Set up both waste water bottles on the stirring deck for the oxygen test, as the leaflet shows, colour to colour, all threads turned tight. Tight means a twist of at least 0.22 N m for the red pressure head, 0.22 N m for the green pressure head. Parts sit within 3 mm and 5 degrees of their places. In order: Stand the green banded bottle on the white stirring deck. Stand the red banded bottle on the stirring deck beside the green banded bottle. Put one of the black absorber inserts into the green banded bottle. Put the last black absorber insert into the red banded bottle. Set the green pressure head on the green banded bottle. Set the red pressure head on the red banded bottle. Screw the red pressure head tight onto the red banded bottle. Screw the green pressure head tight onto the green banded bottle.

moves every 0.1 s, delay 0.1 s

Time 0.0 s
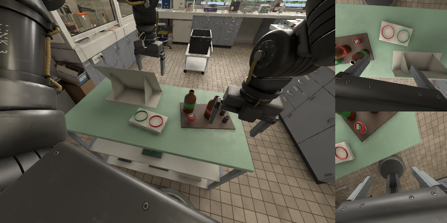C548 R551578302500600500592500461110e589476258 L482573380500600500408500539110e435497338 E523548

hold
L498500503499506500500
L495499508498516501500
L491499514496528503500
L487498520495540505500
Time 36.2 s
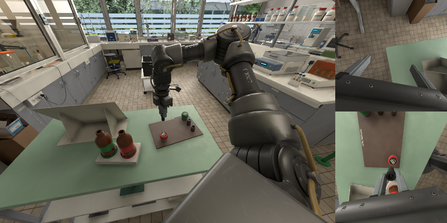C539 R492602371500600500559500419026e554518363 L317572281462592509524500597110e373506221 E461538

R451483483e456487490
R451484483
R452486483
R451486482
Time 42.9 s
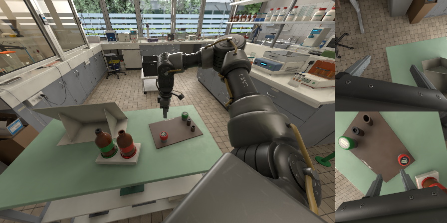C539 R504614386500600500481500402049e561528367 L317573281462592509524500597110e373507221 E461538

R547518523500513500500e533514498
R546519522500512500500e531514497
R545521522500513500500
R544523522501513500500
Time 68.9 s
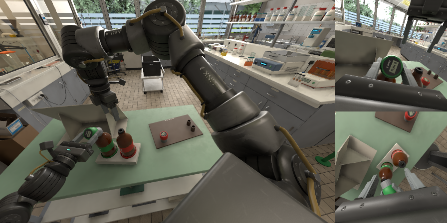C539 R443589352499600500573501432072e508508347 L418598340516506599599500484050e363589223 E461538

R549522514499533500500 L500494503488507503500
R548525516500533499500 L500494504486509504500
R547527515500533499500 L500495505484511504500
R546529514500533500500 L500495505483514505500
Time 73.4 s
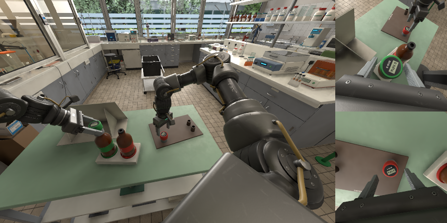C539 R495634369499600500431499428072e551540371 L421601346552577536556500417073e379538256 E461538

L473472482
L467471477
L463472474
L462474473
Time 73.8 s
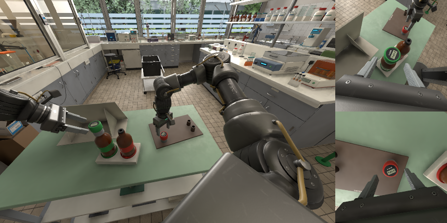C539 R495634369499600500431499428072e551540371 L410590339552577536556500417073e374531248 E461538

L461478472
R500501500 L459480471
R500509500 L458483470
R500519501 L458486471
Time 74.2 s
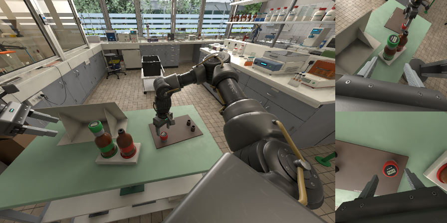C539 R495634369499600500431499428072e551541371 L391579325552577536556500417073e369523233 E461538

R500527501 L460488472
R500530501500501499493e493515503 L464490475
R500525500e493512502 L471493480
R500515500e496508501 L479495486
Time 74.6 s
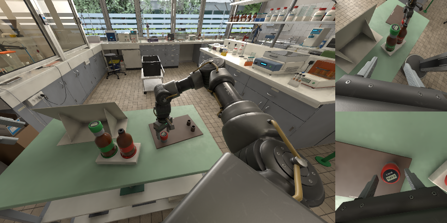C539 R495646369500600500430500428068e548547372 L375574314553577536557500417073e367520226 E461538

R501507500 L489498492
hold
hold
R500500500500500501473 L501500500
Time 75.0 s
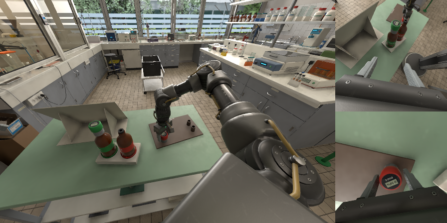C539 R495649369500600500430500428065e547548372 L371573311553577536556500417073e368519225 E461538

hold
hold
hold
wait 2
R500494499
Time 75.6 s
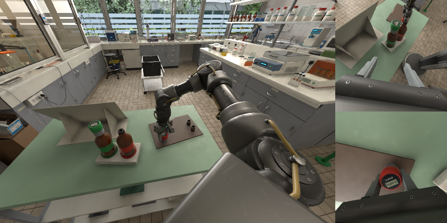C539 R495649369499600500430500428050e548548372 L371573311552577536556500417073e368519225 E461538

R500487499500498499500
R498476499500491499500
R495467497500482500500
R489458495500471500500
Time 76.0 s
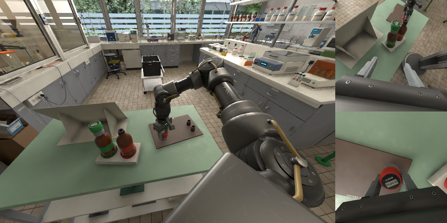C539 R494641369500600500437500422050e548545371 L371573311552577536556500417073e368519225 E461538

R484454492500463500500e490466492
R479453488500459500500e484464490
R474454486500458500500e480467489
R471457485500458500500e475468487
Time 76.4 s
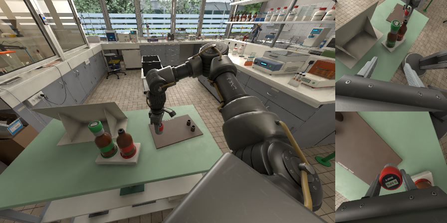C539 R485620364500600500495500400050e543528367 L371573311552577536556500417073e368519225 E461538

R469460484500458499500
R467462483500459500500
R465463482500459500500
R463465481500458500500
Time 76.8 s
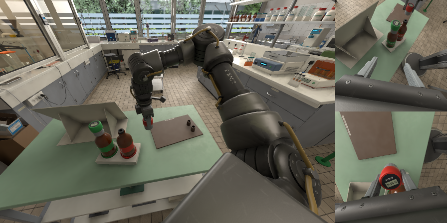C539 R474605358500600500547500412050e534518362 L371574311553577536556500417073e368519225 E461538

R462468480500458500500
R461473479500458500500e466477474
R460477479500458500500e465480472
R464485482500458500500e468486475
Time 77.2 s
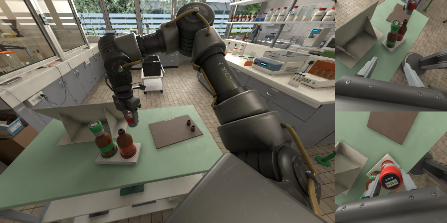C539 R455591348500600500593500463050e516506349 L371573311552577536556500417073e368519225 E461538

R470494485500460500500e474492480
R481504491500467501500
R491510495500476501500
R498509498500487500500
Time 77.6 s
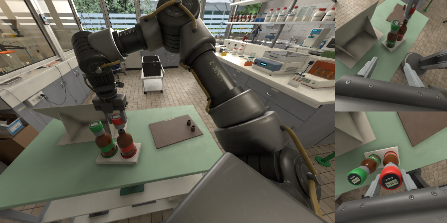C539 R446592344500600500599500511050e508505344 L371574311553577536556500417073e368519225 E461538

R500504500
R500501500
R500500500
hold
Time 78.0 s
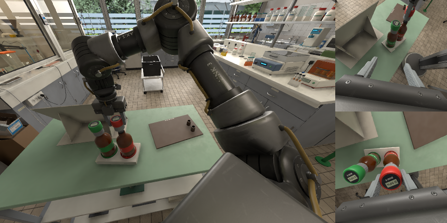C539 R446593344500600500599500515050e507505344 L371573311553577536556500417073e368519225 E461538

hold
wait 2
R501503499
R501507499
R500510499
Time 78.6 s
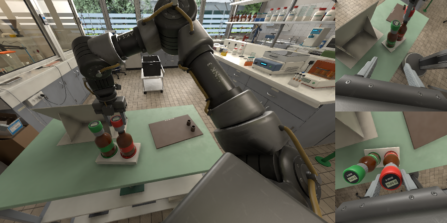C539 R446594344500600500599500515050e507506345 L371573311553577536556500417073e368519225 E461538

R500511500
R500511500
R500510500
R500509499
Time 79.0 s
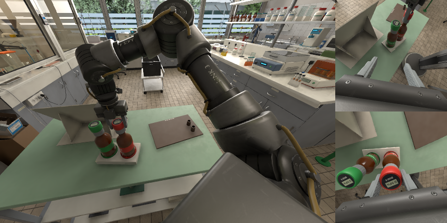C539 R446598343500600500599500515050e506508346 L371573311553577536556500417073e368519225 E461538

R501507499
R500506500
hold
R500501500
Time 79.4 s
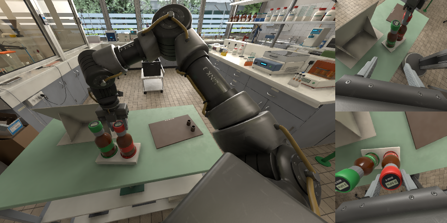C539 R446602343500600500599500514050e505510347 L371573311552577536556500417073e368519225 E461538

hold
hold
R500501500500522501500
R500501500500544501500
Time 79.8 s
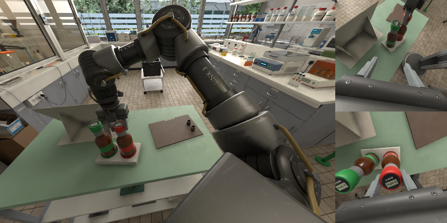C539 R446602343500600500600500503050e505511347 L371573311552577536556500417073e368519225 E461538

R500501500500554501500
R500501500500554500500
R500501500500555500500
R500501500500555501500e501506504
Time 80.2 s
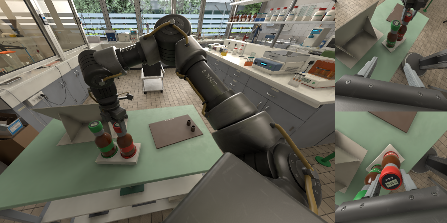C539 R446602343500600500573500432050e505515350 L371573311553577536556500417073e368519225 E461538

R501501500500555501500e501500500
R501501499500554500500
R501502499500554500500e499500500
R500502500499555500500
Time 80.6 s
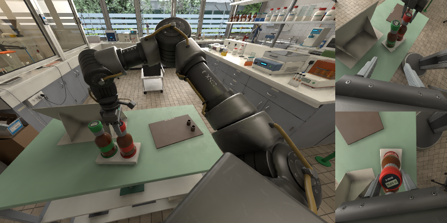C539 R446602343500600500502500400050e506515350 L371573311552577536556500417073e368518225 E461539

R501502500499555500500e500502501
R501502499499554500500e499499499
R501502499499554500500
R500502498499554500500e499500499
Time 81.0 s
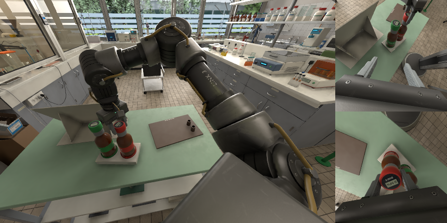C539 R446602344500600500437500422050e506515350 L371573311552577536556500417073e368519225 E461539

R500502499499554500500
R500502498499554500500e499500499
R500502498499555500500e500500500
R500502498499555500500
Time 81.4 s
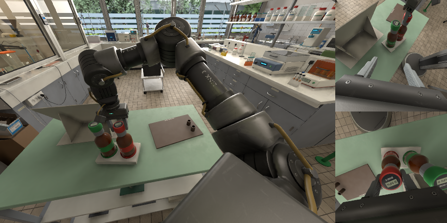C539 R446602344500600501400500490050e505515350 L371573311552577536556500417073e368518225 E461538

R500502498499554500500e500501501
R500502499499554501500
R500502499499554501500e500500500
R499502499499554500500e500500500
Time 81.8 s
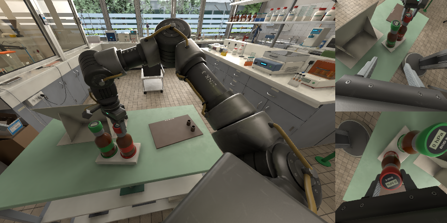C539 R446602344500600501424500565050e505516351 L371573311552577536556500417073e368519225 E461538

R499502499499554500500e500501501
R499502499499554501500e500500500
R499502499499554501500
R499502499500555501500e500502501
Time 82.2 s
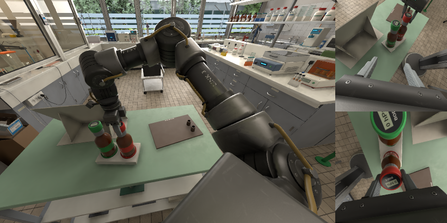C539 R446602344500600500502500600050e505516351 L371573311552577536556500417073e367519225 E461538

R499502500499555501500e500501501
R499502500500551500514
R499501500500531500500
hold
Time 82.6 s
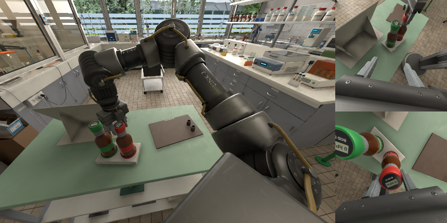C539 R446602343500600500564499577054e505517351 L371573311552577536556500417073e368519225 E461538

R500500500500499501500
R500499500500491501500
R500499499500473500500
R500499500500455500500e499490494
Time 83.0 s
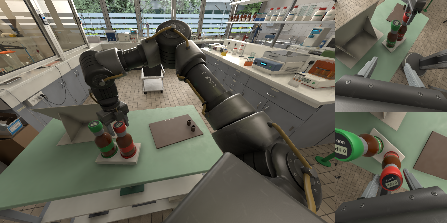C539 R446603343500600500550500587064e505516351 L371573311552577536556500417073e368519225 E461538

R500500500500447500500
R500500500500445500500
R500500500500446500500e499489492
R501500500500446500500
